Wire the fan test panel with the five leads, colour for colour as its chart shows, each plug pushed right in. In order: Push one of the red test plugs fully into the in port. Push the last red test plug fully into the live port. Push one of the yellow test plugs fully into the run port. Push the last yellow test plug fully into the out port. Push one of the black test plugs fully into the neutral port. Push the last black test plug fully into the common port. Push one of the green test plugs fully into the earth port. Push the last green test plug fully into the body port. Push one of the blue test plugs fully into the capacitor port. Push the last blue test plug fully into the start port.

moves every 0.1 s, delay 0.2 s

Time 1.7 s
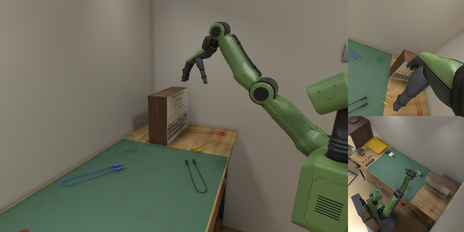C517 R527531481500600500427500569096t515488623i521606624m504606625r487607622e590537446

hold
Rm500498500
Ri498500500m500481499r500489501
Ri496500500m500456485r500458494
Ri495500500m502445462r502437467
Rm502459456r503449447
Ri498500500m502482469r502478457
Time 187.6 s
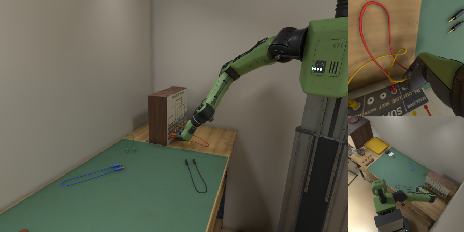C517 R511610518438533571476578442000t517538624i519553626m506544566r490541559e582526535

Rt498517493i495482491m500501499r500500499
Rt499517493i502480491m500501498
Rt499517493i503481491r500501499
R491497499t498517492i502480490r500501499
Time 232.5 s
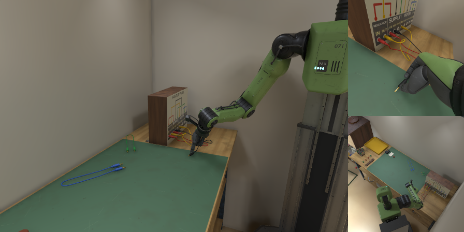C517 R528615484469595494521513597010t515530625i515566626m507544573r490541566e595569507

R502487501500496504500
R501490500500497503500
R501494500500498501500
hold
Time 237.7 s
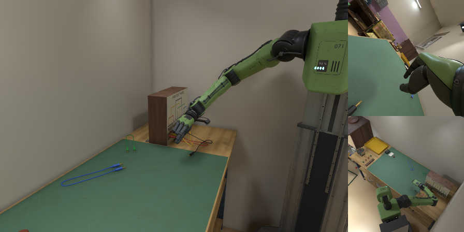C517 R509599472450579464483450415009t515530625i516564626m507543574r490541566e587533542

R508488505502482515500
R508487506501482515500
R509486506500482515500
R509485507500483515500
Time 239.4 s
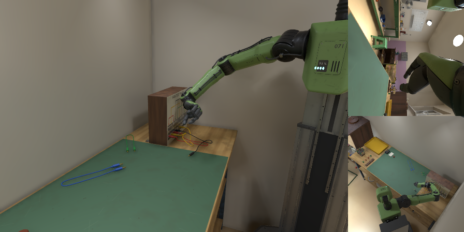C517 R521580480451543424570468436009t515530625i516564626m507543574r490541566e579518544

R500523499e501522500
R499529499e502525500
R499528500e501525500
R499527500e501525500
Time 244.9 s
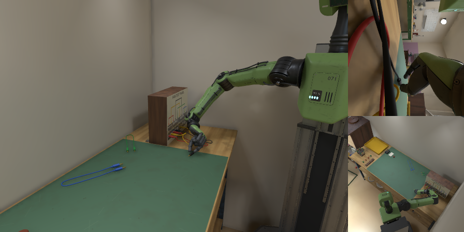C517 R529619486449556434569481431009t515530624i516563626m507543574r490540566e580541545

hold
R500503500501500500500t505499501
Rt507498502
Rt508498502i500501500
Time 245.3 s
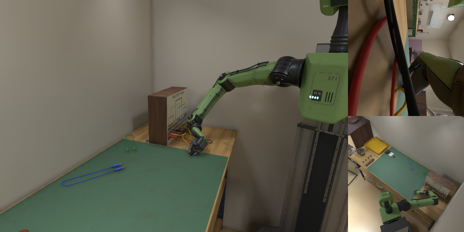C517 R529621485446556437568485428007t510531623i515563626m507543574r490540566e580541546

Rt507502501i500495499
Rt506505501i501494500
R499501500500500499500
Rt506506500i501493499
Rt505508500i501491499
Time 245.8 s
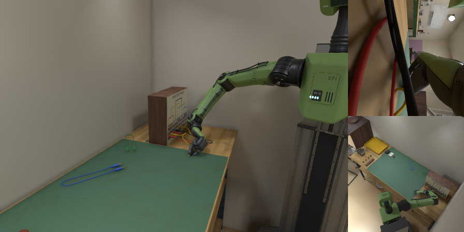C517 R529621485446556437568486428005t509532625i515562626m507543574r490540566e580541546

Ri501491499
Rt505507500i501491499
Rt505505498i501492497
Rt505509497i502488496m500500498r500500498
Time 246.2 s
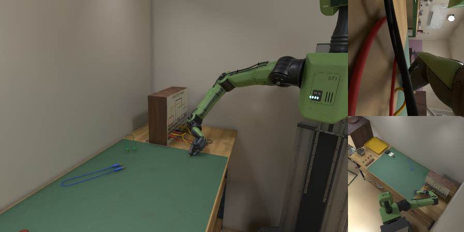C517 R529621485446556437568485429000t510537625i515560627m507543574r490540566e580541546

Rt506513495i503484494m500500497r500500497
Rt505512496m500500497r500500497
Rm500500497r500500497
Rm500500497r500500497
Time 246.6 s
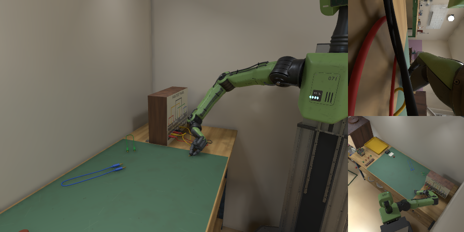C517 R529621485446556437568485429000t511539624i515560627m507543572r490541564e580541546

hold
Rm500500497r500500497
R499501501t504512496i503483494m500500497
R499498501500499499500i503482494m500500497r500501497
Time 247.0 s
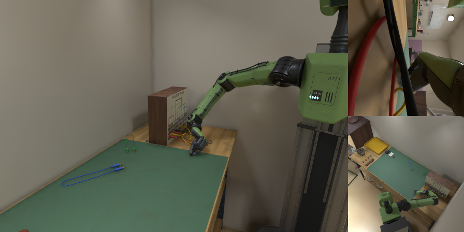C517 R529621485446556437568485429000t511539624i515560627m507544569r490541560e580541546

R499493501499497498500m500500497
R499489500498495498500t504513496m500500497r500501498
R499486499497495498500t503510497i502488496r500501498
R500486499497495498500t502507498i501491497m500501499r499501499
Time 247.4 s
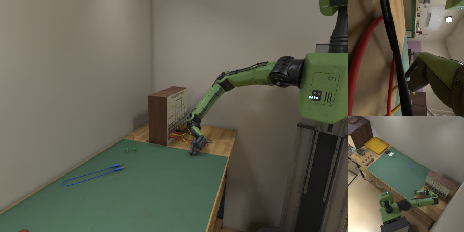C517 R529619485450556434571482431000t512538624i516558626m507544565r490542557e579540545

R500487500497495497500m500501500r500501501
R498483499497494497500t502508498m500500501r500500502
R497479496496493497500m500500502
R494484487497496501500
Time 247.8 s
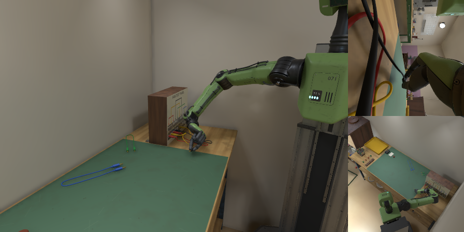C517 R529614485456555429574478437000t512537625i516558626m507545564r490543557e577538544

R492493478498501506500
R492499476499504508500
R493501478499505507500t502510497
R493502479499506507500t502509498
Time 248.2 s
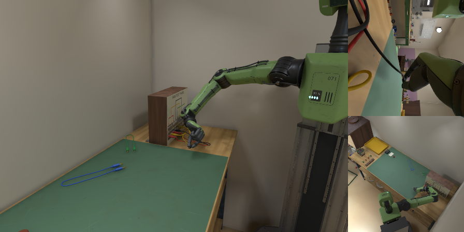C517 R526609479456551426577478440000t512536625i516558626m507544566r490542558e574537543

R492502477500507509500
R490503476501508510500
R488503477501510511500t502510497
R487503480501511512500t502511497i502490497
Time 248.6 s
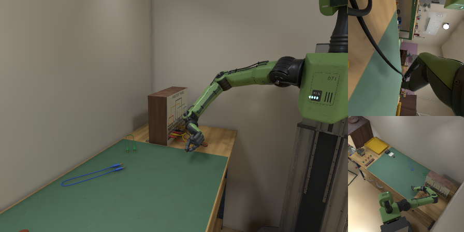C517 R522609470445545430573487433000t512537625i516558626m507544566r490542558e576540544

R487503483502511512500t502512496i502488496m500500499r500500499
R486503485504511512500t502513496i502487496m500500498
R486503488505512512500t502514495i502485495r500501498
R486504490505513512500t503515495i503484494m500500498
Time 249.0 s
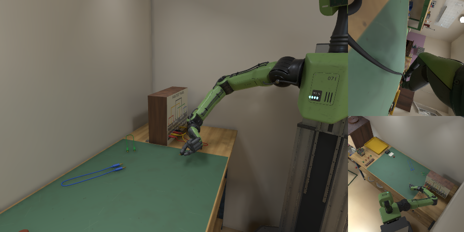C517 R516610463428536441563500423000t511537625i516558626m507545565r490542558e579546544

R487504492506513511500
R487503493507514511500t503513496i502486495
R488502494508514510500t503512497i501488496
R489501495510515510500t504511497i501489496
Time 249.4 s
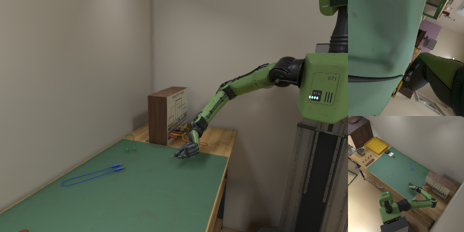C517 R510611459414527458547516413000t510538624i517557626m507545563r490543556e584553543

R491500496511515509500t504508498i501492498
R494499497513516508500m500500502r500499501
R497499498514516506500r500499502
R501497499515515504500t502509497i501490497
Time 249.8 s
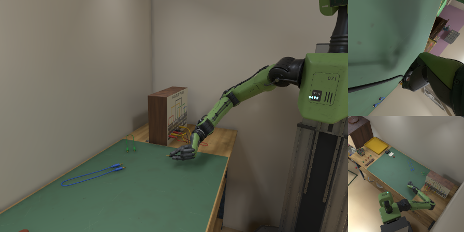C517 R505611458404519481525534409000t511537625i516558627m507545563r490543556e588563541

R505497501516514502500i501491497m500500501
R509496501516513500500r500500501
R512496501516512498500
R516495501516511496500
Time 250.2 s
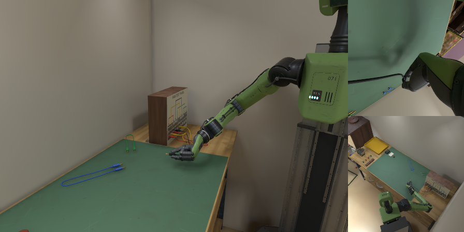C517 R506610459401515505504554416000t511537625i516558627m507544565r490542558e594574535

R520494501517510493500
R524494501516508491500m500500501
R528493501516506489500i502490497
R531493501515504488500t502511497i502489496m500500499r500500499
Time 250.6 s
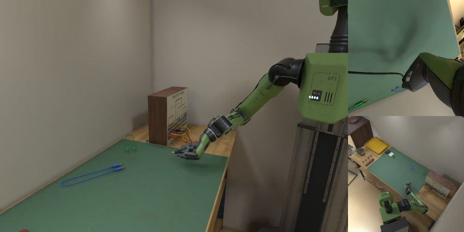C517 R513608460405519523498572430000t511537624i516558626m507544565r490542558e598586525

R534492500514503486500t502512497i502487496r500500498
R536491500513501485500t503514496i502486495m500500497
R536491500512500485500t503515495i502485495
R530493500510499487500t503515495r500501499
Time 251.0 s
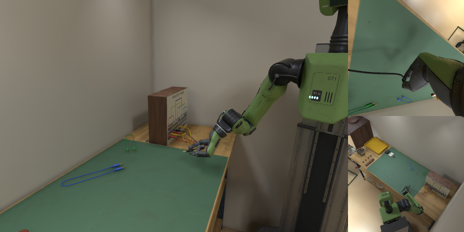C517 R526605460410530532509584446000t511537625i516558626m507545565r490542557e601595513

R523495500507499490500
R513497501504499494500i502484494
Rt503512496i502486495
Rt503508498i502490497
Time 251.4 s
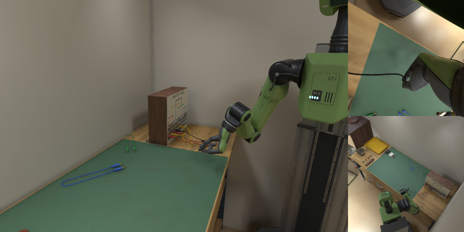C517 R538603460415541534524587457000t511538624i516558627m507545563r490543556e603600501

R499500500t503507498i501492497m499500501r500499501
Rt503508498m499500502r500499502
hold
Rm500500502 B500500496
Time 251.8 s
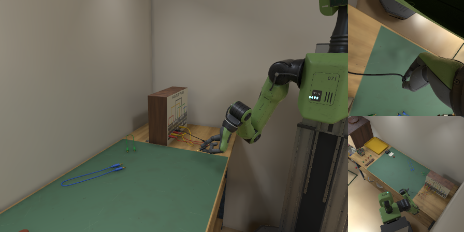C517 R538603460416541534525587457000t511537625i516558626m506545564r490542557e603600500

B500500487
B500500474
B500500461
R500500501 B500500450
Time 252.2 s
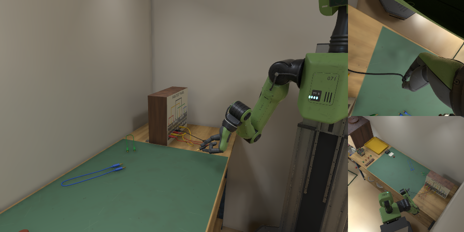C517 R539603463416541536524587457000t511537625i516558626m506544566r490542558e604600501

B500500440
R501500501 B500500433
B500500426
R501500500500501500500 B500500421
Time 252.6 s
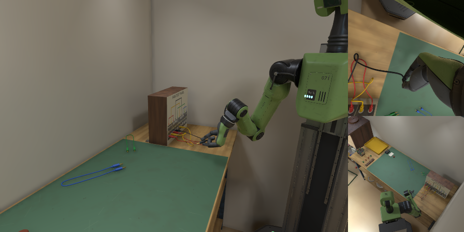C517 R542603481423541548518587454000t511537625i516558626m506545566r490542558e611600508

R500500500 B500500418
B500500417
B500500418
B500500421
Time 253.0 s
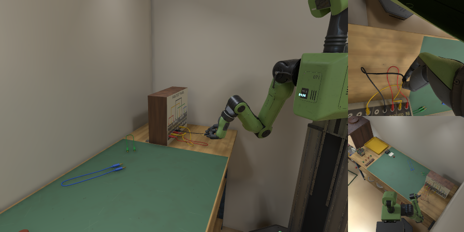C517 R553603511438541566505587451000t511537625i516558626m506545566r490542558e629600520

B500500427
B500500434
B500500442
B500500451
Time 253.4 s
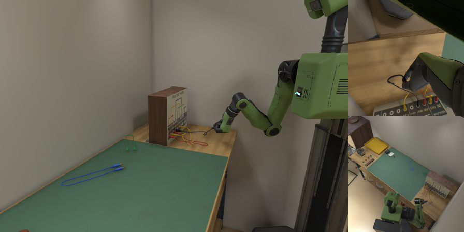C517 R567603530452541577496587451000t511537625i516558626m506545566r490542558e641600525

B500500463
B500500475
R499500499 B500500488
R499500499500499500500
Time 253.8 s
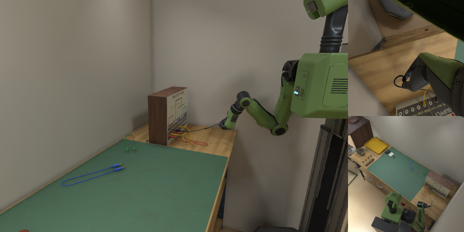C517 R579603542463541583489587452000t511537625i516558626m506545566r490542558e653600527

hold
hold
R500499500
hold
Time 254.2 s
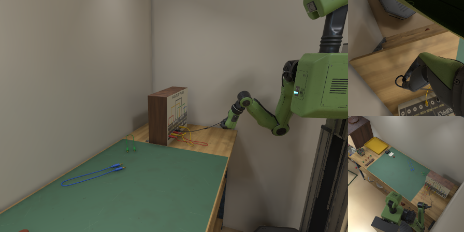C517 R579603542462541583489587452000t511537625i516558626m506545566r490542558e653600527

hold
R488502502500499501500
R474503505501497503500
R460504508501496505500
R453505510502495506500
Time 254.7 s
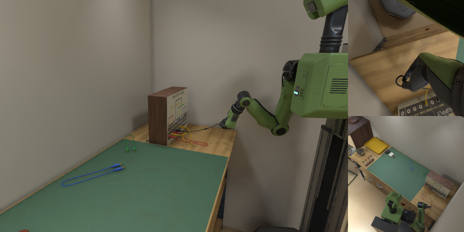C517 R577603543462541583489587452000t511537625i516558626m506545566r490542558e652601527

R449505510502494506500t502511497i502490497
R448504509502493507500t502512496i502489497m500500499
R449502509502493507500t502513496i502488496m500500498r500500499
R451502509502494507500t502513496i502486496
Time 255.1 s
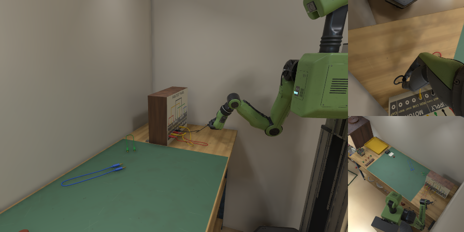C517 R556605547452535580485587453000t511537625i516558626m506545566r490542558e639601525

R456506509502495505500t503514496i502484495m500500498r500501498
R463511508501497504500t503515495i502484494
R474512506500498502500t504515495
R484510504
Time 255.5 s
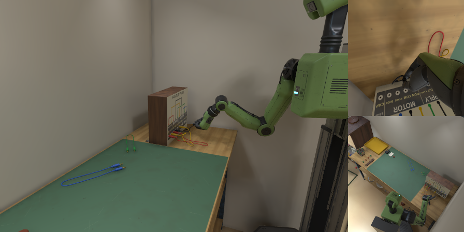C517 R539606551444529578482587454000t510538624i516558627m506545564r490543557e631600524

R493506502t504513496i502487496
Rt504509497i501491497
R500500499t506508498m500500501r500499501
Rm500500502r500499502
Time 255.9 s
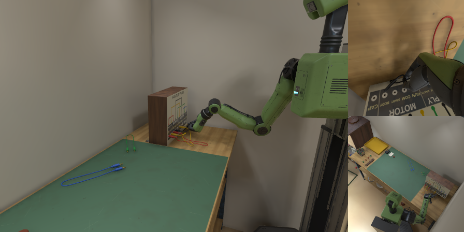C517 R531610553443528577481587454000t510538624i516558626m506545563r490543556e627599523

hold
hold
hold
R497500502501499501500
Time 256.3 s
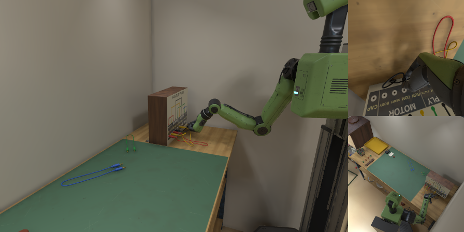C517 R531610553443528577481587454000t513537625i516558626m506545565r490542557e627599523

R493500505502498502500
R492501506503498502500
R492501505502498502500
R495500503
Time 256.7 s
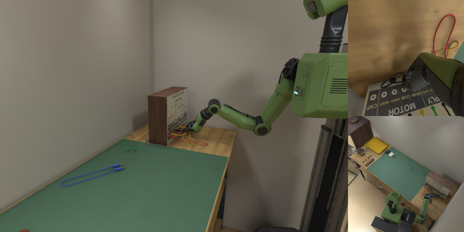C517 R530610554441527577481587455000t513537625i516558626m506545565r490542558e626599523

hold
Rt503511497i502489497r500500501
Rt503512497i502488497r499500500
Rt503514496i502486496m500500499r500500499
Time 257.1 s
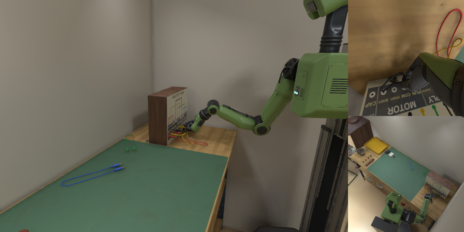C517 R528610555440524576480588456000t513537625i516558626m506545565r490542558e626599524

R499500501t503515495i502485494m500500498
R499500501499501499500t503517495i503483494r500501498
R497500502m500500498
R495500502
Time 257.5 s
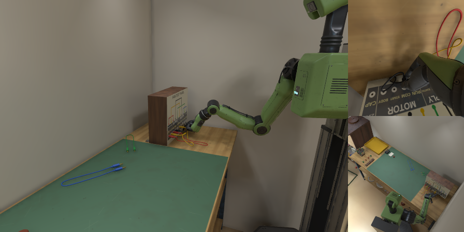C517 R528610555440524576480588456000t513537625i516557627m506545565r490542557e626599524

R495500502
R495499502
R495499502
R495499502
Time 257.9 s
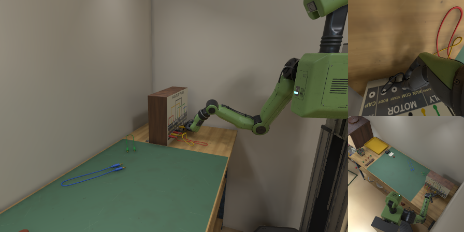C517 R527610556440525576480588456000t513538625i517558627m506545563r490543556e624598524

hold
hold
R498500502
R501499501
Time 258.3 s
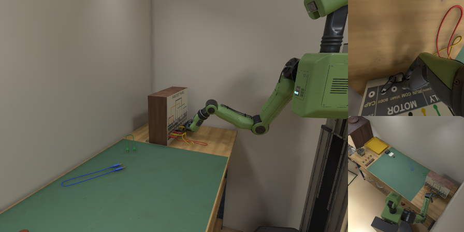C517 R526610556441525576481588456000t513537625i517558627m506545563r490543556e624598524

R502499500
R502499500
R502499500
Rt503515495i501484494
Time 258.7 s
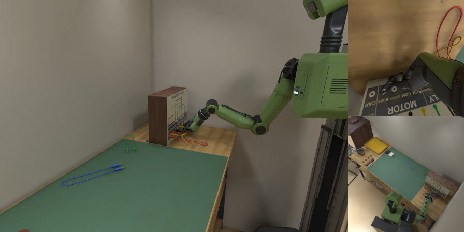C517 R527610556440525576480588456000t513538625i517558627m506545563r490543556e624598524

Rt503511497i501488496
R500500501500500500500t503510497i501489497m500500501r500499501
Rm500499502r500499502
R499500500
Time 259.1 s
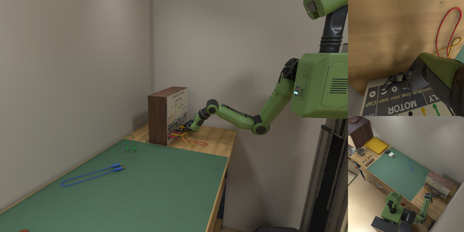C517 R527610556441525576480588456000t513537625i516558627m506545563r490543556e625598524

R497500500m500499502r500500502
R496500501
R496500502
R496500502500501501500t502512497i502487496
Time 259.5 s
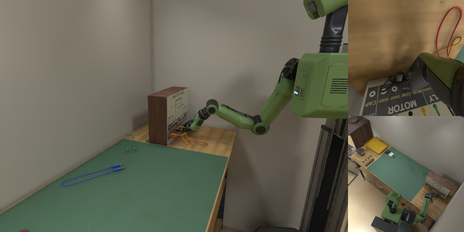C517 R526610556441525576480588456000t513537625i516558627m506544566r490542558e624598524

Rt502513496i502486495m500501499r500500499
R496500502t502515496i502485495m500501498r500500498
R496500502500500500500t503516495i503484495
Rt503517494i503483494m500500498
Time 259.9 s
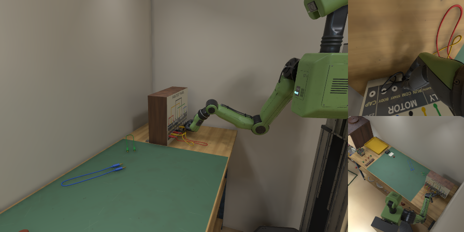C517 R526610556441525577480587456000t514537625i516557627m506545566r490542558e624598524

Rt502518494i503482494r500501499
hold
Rm500500499
R498499501
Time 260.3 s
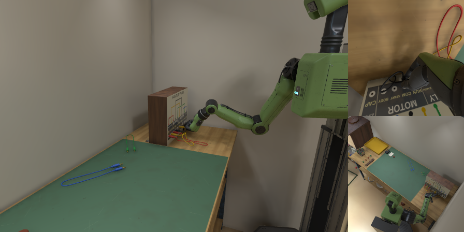C517 R526610556441525577480587456000t514537625i516558627m506545564r490543556e624598524

R499499500
R500499499
R501499498
hold
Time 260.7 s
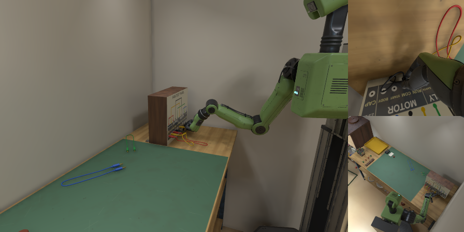C517 R526610556441525576480587456000t513537625i516558627m506545563r490543556e624598524

Rt503516495i503483494
Rt503512497i502487496
Rt503510497i502489496m500500501r500499501
Rm500499502r500499502
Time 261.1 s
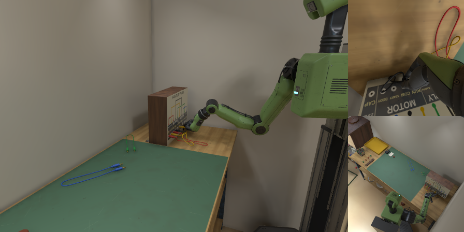C517 R526609556441525576480587455000t513537625i516557627m506545563r490543556e624598524

R500500500500501499500i502489497
R501500499499501498500t502511497
R500500499
R498501500500500499500
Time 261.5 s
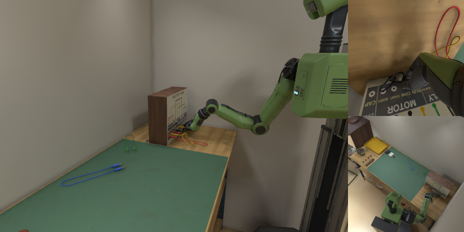C517 R527609556441526577480587455000t514537625i516558627m506544565r490542558e624598524

R497500502
R497500502
R497500502
R497500501
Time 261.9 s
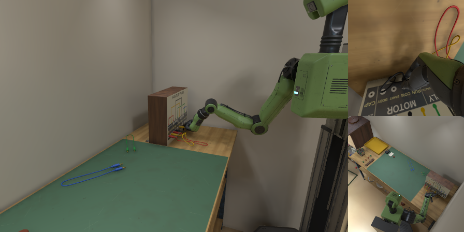C517 R526610556442527577481587455000t513537625i516558627m506544565r490542558e623598523

R497499501t502512497i501488496m500500501r500500501
Rt502513496i501486495
Rt503515496i502485495m500500499r500500499
Rt503516495i503484495m500501498
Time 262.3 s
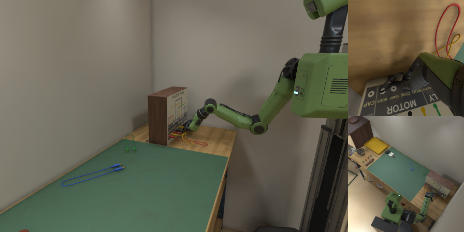C517 R525610556442527577481587455000t513536626i516557627m506544566r490542558e622597523

Rt503520493i503481493
R499500501t504527489i505473488
R499501501t505530488i506471487r500501499
Rm500500499
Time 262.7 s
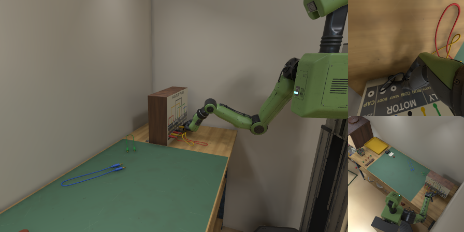C517 R525610556442527577481587455000t513537625i516557627m506545564r490542557e622597523

R499501502
hold
R499501501
R499501501
